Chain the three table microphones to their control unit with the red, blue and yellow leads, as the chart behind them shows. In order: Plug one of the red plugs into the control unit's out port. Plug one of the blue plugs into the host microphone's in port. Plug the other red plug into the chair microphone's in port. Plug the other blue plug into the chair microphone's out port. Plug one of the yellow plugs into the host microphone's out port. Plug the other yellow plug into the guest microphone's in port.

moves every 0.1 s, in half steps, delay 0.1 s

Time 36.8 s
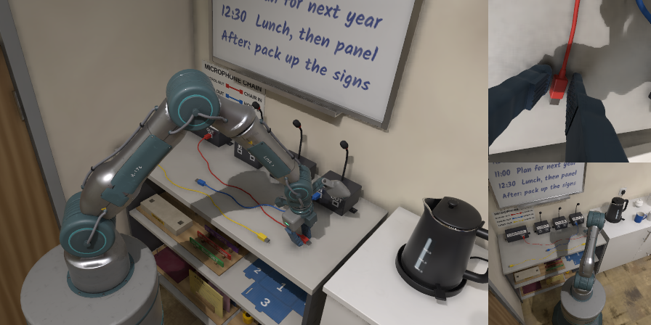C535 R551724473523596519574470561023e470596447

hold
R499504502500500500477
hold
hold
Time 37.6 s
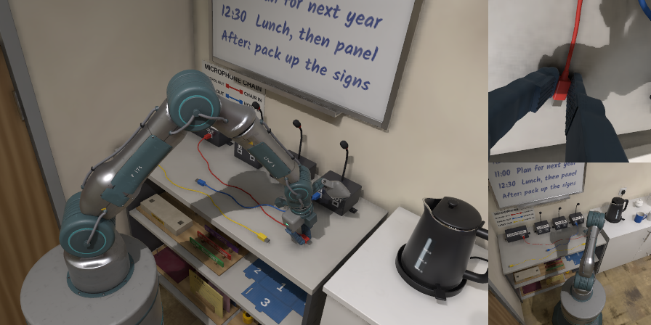C535 R551723474523596519574471561015e470596447

R485444517501490498500
R476430532500478500500
R467442550500460500500
R460462562500448500500
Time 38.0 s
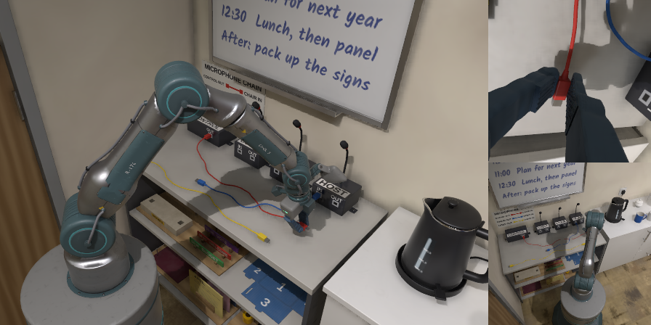C535 R546711482519595523559470575015e463591448

R456478569502442501500
R455486571502440501500
R455492571503440502500
R453494570503440502500
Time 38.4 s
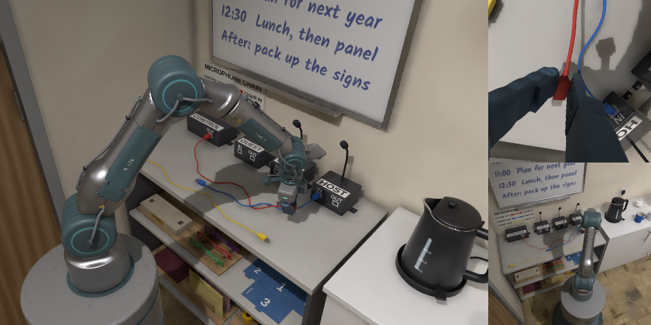C535 R538709495509595528526470592015e461590452

R454496568503440499500
R454498568503442499500
R451500569502442501500
R454502568502440501500
